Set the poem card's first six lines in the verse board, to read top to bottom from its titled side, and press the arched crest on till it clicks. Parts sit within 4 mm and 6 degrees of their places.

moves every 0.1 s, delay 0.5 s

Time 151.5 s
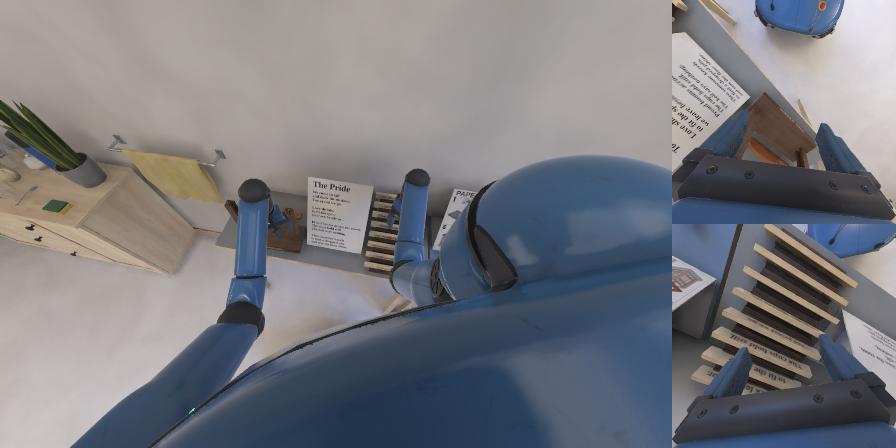C558 R567690377500600500411500455094e550644299 L447670347500600500411500455094e447635271

hold
R501500499500501500500 L500501499500499500500
R502500498500504500500 L500503498499496499497
R504501497499508500500 L500506496498492498500
R505503496499513500494 L499510493497488498494
R507503495499516499500 L499513491496485497500
R509503493498518499490 L500514490496483496494
R509504493498519500500 L500514490496482496500
R509504493499519500489 L500514489496481496495
R509504493499518500500 L500513488496481495500
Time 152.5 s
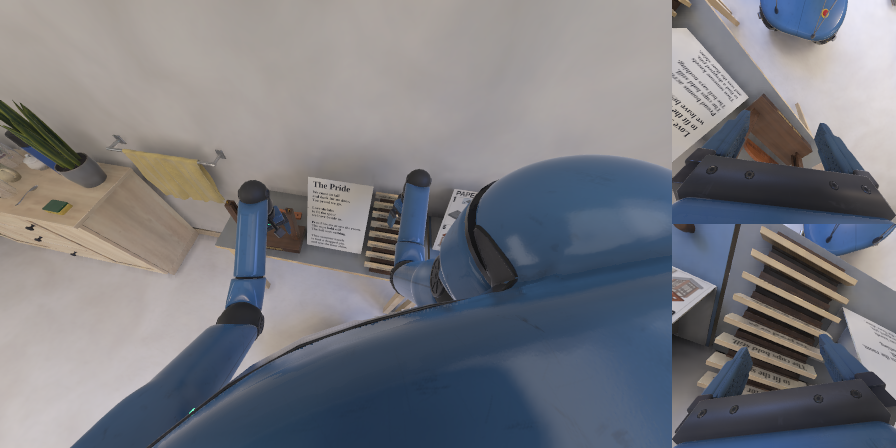C558 R568691375500600499406500466094e550645299 L447673345502600497417500445085e446635270

R509503494498518500496 L500512488497482495494
R508503494498519500500 L500511489497482495500
R508503494498519500495 L500512489497482494495
R509504493498519500500 L500512489497483494500
R509504493499519500495 L500512488498483494494
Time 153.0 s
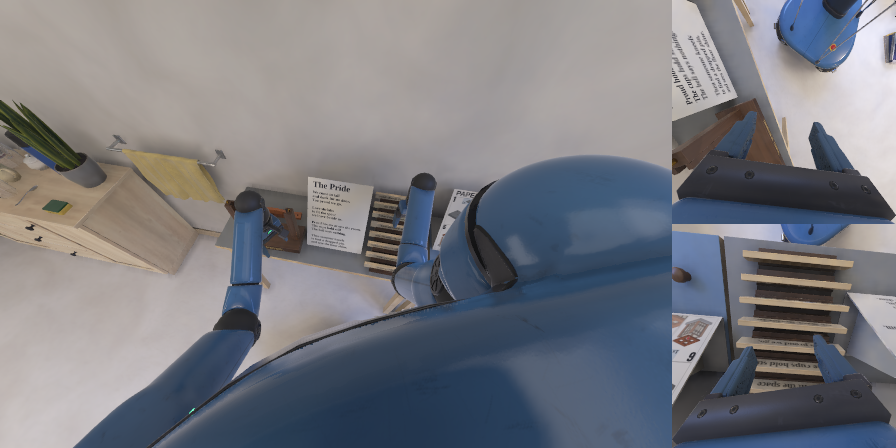C558 R573693372500600496400500500079e551645298 L447681339512599492441501419074e444638266

R508504493499519501500 L500511489498482494500
R508503493498518501496 L500511489498482494495
R508503494498518500500 L501511490499482493500
R509503494499519500495 L500512490500482493494
R509504494499519501500 L500512490500482494500
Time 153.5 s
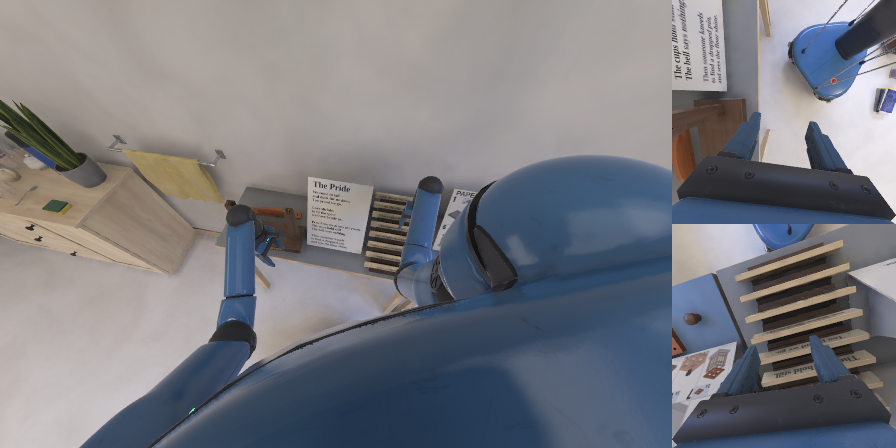C558 R578696368497600493407500536065e553645297 L447688333526596493471501404057e442641259

R508504494499519501496 L500511490501482494495
R508503494499519501500 L500511490501482494500
R508503493499518502495 L499511490501482494494
R509504494499518502500 L499511491502483494500
R508504494499519501496 L499511492502483494497
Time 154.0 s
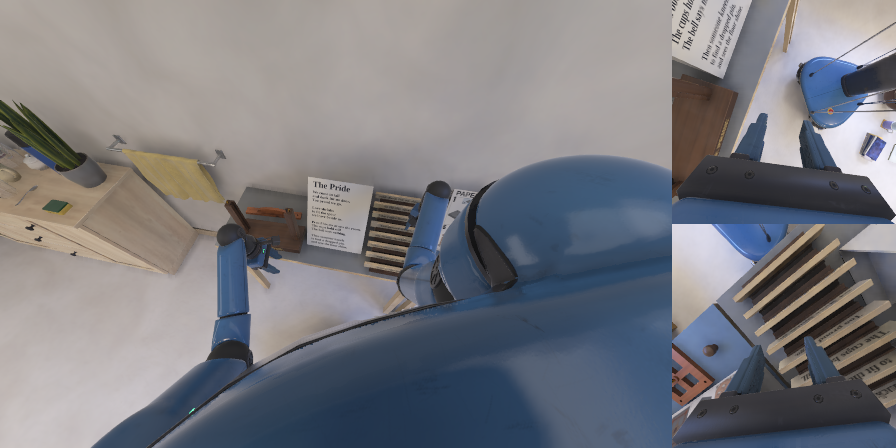C558 R582698365493599492426500567056e555645296 L447694328538592502506500400046e441645248

R508503494499519501500 L499509493502485495500
R508504494499519501495 L499507495502489496500
R509504495500519502500 L499505496501493498500
R509504495500518502495 L500503498501496499500
R509504495500518501500
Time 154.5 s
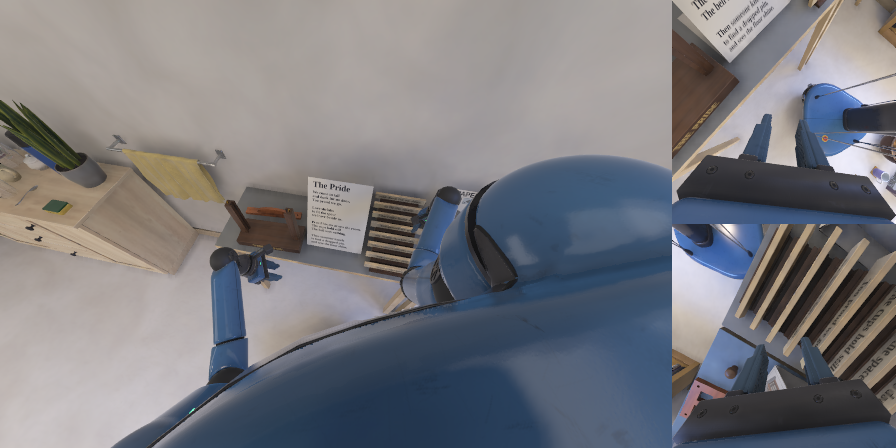C558 R587700362488599494454500589043e556645295 L447700323545587519539500408032e442649235

R508504496500519501496
R508503497500519502500
R509503497500518502500
R508502498500515501500
R506502498500511500500
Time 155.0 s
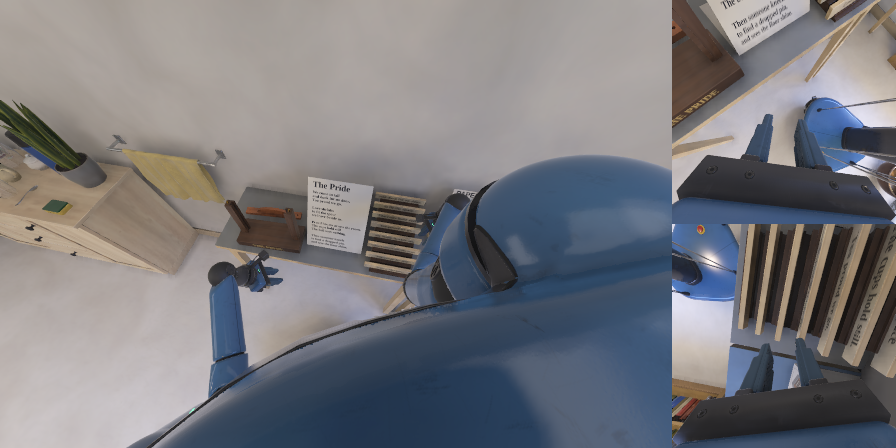C558 R592702359483599498489500599033e558646293 L446703321546585527550500414032e444649229

R503501499500507500500
R502500500500504500500
R501500500
hold
hold
